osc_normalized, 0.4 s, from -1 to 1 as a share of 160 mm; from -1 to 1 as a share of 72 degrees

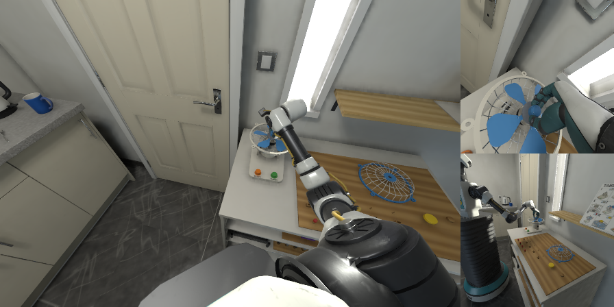R 519 -492 186, 1 0 -100, 88 -47 0, 19, tips 15 30 124, 24 63 125, 6 65 125, -10 42 56, -22 41 51. Base. Head -26 47. Camera 71 -40 705, 60 -30 -74, -44 -90 0

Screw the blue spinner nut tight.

[0.003, -0.002, -0.003, 0.002, 0.003, -0.650, 0.91, 0.000, 0.000, 0.000, 0.000, 0.000, 0.000, 0.000, 0.000, 0.000, 0.000, 0.000, 0.000, 0.000, 0.000, 0.000, 0.000, 0.000, 0.000, 0.000, 0.000]
